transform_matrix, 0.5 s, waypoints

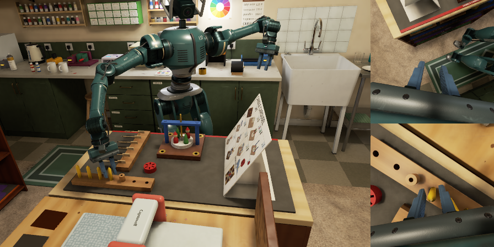R 482 -625 65, 26 2 -97, 9 -100 0, 28. L 401 272 330, 8 -31 -95, -97 -26 0, 32. Base. Camera 1396 -754 734, -78 42 -47, 50 87 -5
right matrix: 0.962 0.090 0.259 0.482 0.087 -0.996 0.025 -0.625 0.260 -0.001 -0.966 0.065; gripper: 0.028
left matrix: 0.243 -0.967 0.081 0.401 -0.916 -0.256 -0.308 0.272 0.318 0.001 -0.948 0.330; gripper: 0.032
base: 0.000 0.000 0.000

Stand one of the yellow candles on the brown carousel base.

right matrix: 0.962 0.090 0.259 0.482 0.087 -0.996 0.025 -0.625 0.260 -0.002 -0.966 0.067; gripper: 0.009
